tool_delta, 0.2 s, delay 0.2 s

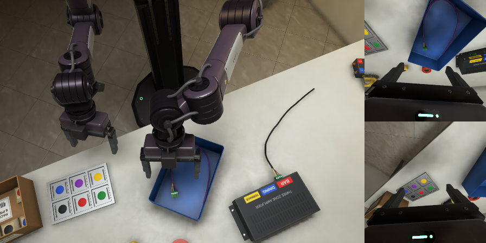R -277 683 235, -6 94 -33, 98 0 -19, 110. L -53 652 148, -1 92 -39, 100 0 -3, 110. Camera 804, -4 91 41, 100 4 0

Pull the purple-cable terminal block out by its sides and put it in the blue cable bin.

done
